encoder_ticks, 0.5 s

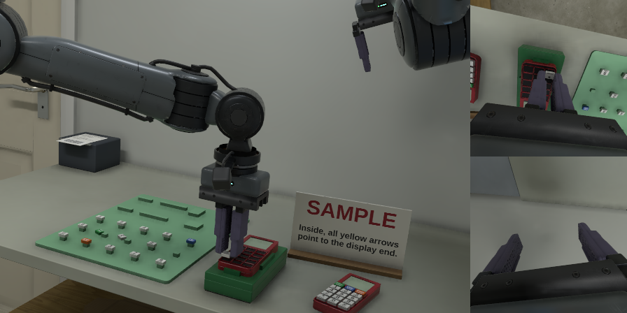R joints 30 8 -24 93 -13 -108 22, 595 -187 364, 30 -30 -91, -11 93 -34, 94. L joints -2 7 -54 89 -17 -82 71, 233 -31 68, 0 0 -100, 0 100 0, 14. Torso joints 786. Base. Camera -502 -337 406, 90 38 -24, 40 -91 8
2393,2141,1779,3102,1900,825,2297,94,2020,2131,1435,3064,1858,1120,2851,14,786,0,0,2048

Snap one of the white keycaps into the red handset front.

2394,2141,1780,3102,1899,824,2297,94,2036,2131,1425,3033,1830,1145,2888,8,786,0,0,2048
